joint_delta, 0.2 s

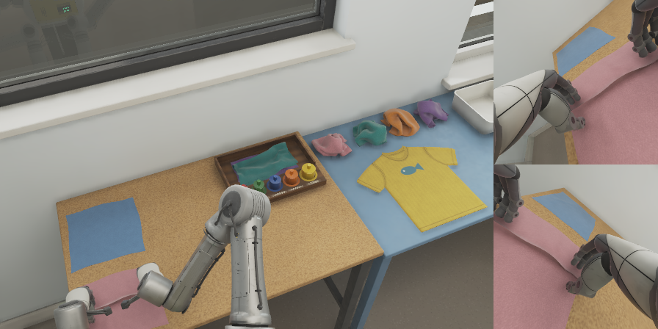R joints 109 46 -124 137 35 -65 133, 540 -70 24, 3 0 -100, 100 1 3, 37, tips 14 24 134, 25 77 135, 7 77 135, -11 78 132. L joints 59 51 -70 139 32 -97 94, 538 114 23, 3 0 -100, -100 -1 -3, 37, tips 14 -24 134, 25 -77 135, 6 -78 135, -11 -77 131. Torso joints 562. Base. Camera -225 -116 1338, 64 -24 -73, -37 -93 -2

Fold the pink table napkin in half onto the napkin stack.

R499496499504497491504499t500501500m500500500r500500500 L497500496504491497503499t500500500i500500500m500500500r500500500 B500500500
